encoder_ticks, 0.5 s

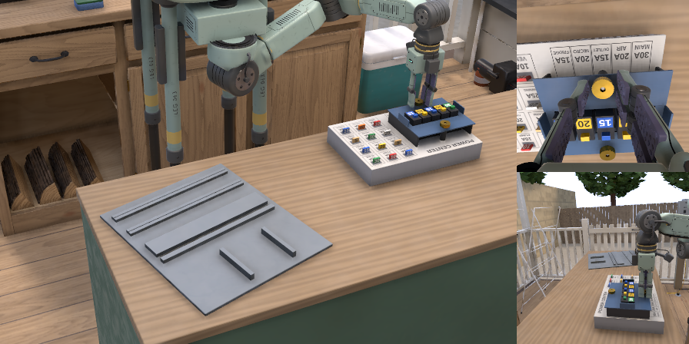R joints -106 111 79 91 69 100 -165, 505 433 973, 0 0 -100, 7 100 0, 34. Torso joints 588. Base. Camera 2031 -745 2005, -75 34 -56, 41 91 2
838,3313,2945,3081,2828,3186,174,34,588,0,0,2048

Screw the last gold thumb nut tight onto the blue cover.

838,3312,2945,3081,2828,3186,177,0,588,0,0,2048
